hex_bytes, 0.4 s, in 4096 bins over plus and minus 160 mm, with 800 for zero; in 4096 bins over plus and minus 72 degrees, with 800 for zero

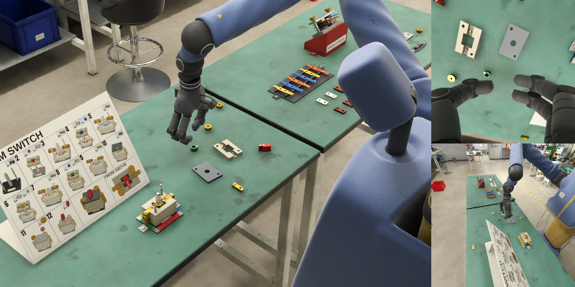R -78 1125 1483, -3 100 6, -54 4 -84, 32, tips 0 -28 158, 15 26 160, -15 26 160. Base. Camera 1236, 0 62 79, 100 0 0

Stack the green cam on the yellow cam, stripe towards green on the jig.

74167589D807831CCECAE800800800800800800800800800800800800
